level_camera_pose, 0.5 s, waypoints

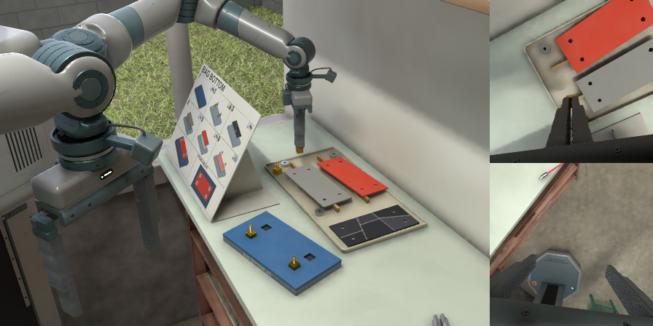R -190 457 532, 0 100 0, -57 0 -82, 128. L 115 722 1354, 0 100 0, 8 0 -100, 4. Camera 809, -3 50 87, 100 5 0
R452614383500600500443500418128 L529680589500600500508500400004

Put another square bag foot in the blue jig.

R453614383 L532677537500600500536500407000
